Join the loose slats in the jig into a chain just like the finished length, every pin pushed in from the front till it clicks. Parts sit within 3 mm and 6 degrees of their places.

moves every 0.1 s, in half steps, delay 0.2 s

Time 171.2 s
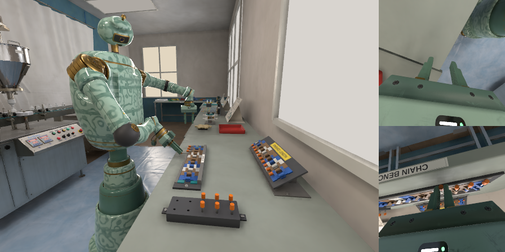C512 R488583475570571489514502599011e441539409 L499560567500600500400500492041e452492620

R512504500502500500500
R514502498
R516500497
R518502497
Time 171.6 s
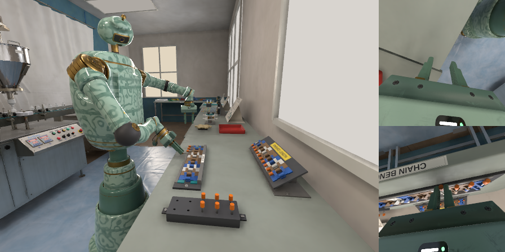C512 R490583475570571490514501599011e442538409 L499560567500600500400500492041e452492620

R520502499
R520502497e516486499
R519502495
R517502495
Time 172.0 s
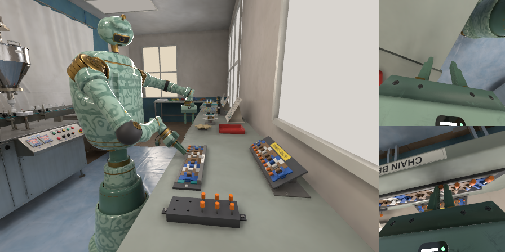C512 R494583474570571490514501599011e443537409 L499560567500600500400500492041e452492620

R515502496
hold
hold
R506502497500500500516
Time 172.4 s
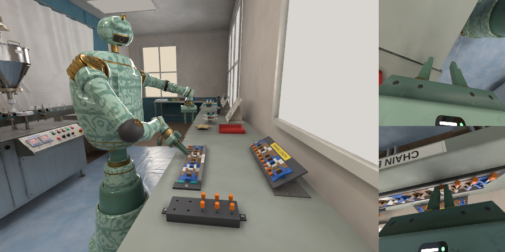C512 R496583474570571490514501599011e445535409 L498560567500600500400500492041e452492620

hold
R502504500
hold
R496496499
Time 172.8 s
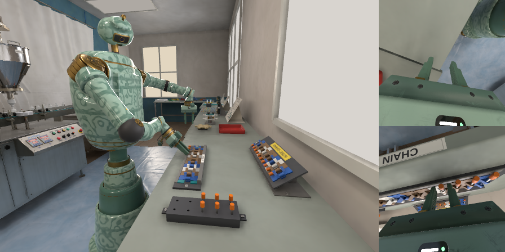C512 R497583473569571490514501599027e446535409 L499560567500600500400500492041e452492620

R493466493496498501500
R491438481490492502500e505488479
R495436446467476507500e515464455
R504452408445460513500e520440432
